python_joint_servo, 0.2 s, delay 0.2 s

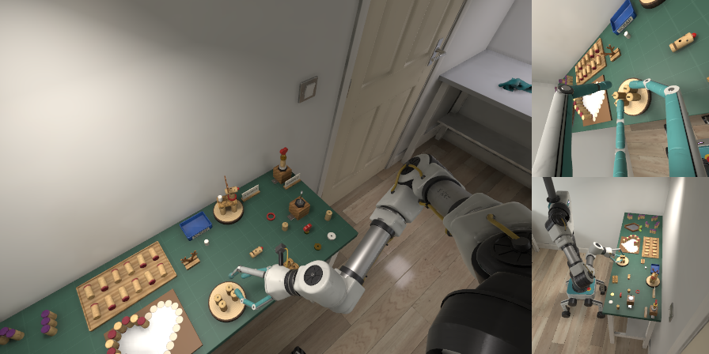R joints 47 51 -112 129 -22 -63 -88, 434 -46 123, 68 32 -66, -60 -28 -75, 39, tips 0 -26 200, 22 13 200, -22 13 199. Torso joints 510. Base. Camera 163 111 940, 46 -46 -76, -70 -71 0
arm.servo_j([0.825, 0.890, -1.956, 2.249, -0.377, -1.091, -1.543])
arm.gripper.move(0.039)
arm.move_thumb(0.000, -0.026, 0.200)
arm.move_index(0.022, 0.013, 0.200)
arm.move_middle(-0.022, 0.013, 0.199)
torso.move(0.510)
base.move(0.000, 0.000, 0.000)

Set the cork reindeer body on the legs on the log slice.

arm.servo_j([0.726, 1.067, -1.927, 2.343, -0.432, -1.228, -1.400])
arm.move_thumb(0.000, -0.026, 0.199)
arm.move_index(0.023, 0.013, 0.200)
